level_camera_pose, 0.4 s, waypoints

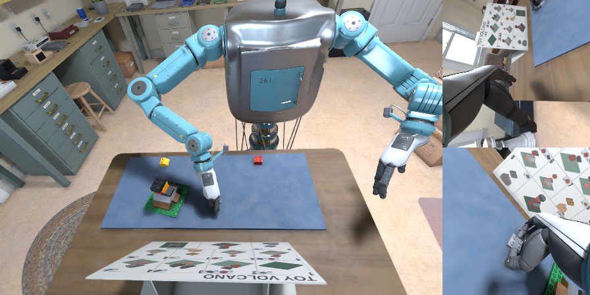R -80 679 369, 0 100 0, 17 0 -99, 15, tips 17 25 106, 17 68 107, 7 44 67. L 420 529 328, 20 94 -28, 81 0 58, 96, tips 15 12 123, 21 -106 124, 4 -106 125. Base. Camera 685, -6 73 68, 100 9 0
R480670342500600500517500401015t500500500i500500500m500500500 L605632332520594472581500558096t500500500i500500500m500500500 B500500500

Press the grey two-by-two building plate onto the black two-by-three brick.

R480668343500600500517500401001t501504499i501494499m500500496
